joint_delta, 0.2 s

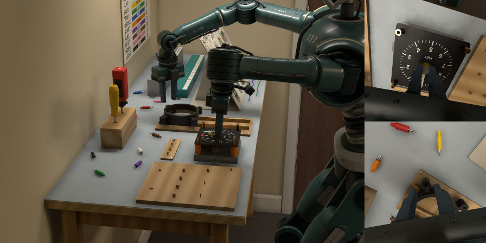R joints 100 24 -122 60 -68 72 74, 593 -216 64, 0 -1 -100, -70 -72 1, 34. L joints 100 24 -109 114 89 -72 -90, 381 51 70, 6 -1 -100, -3 100 -1, 13. Torso joints 408. Base. Camera 181 1768 809, 17 -91 -38, -98 -18 -1

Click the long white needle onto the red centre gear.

R501500500501500501500500 L501502501502503497499487 B500500500
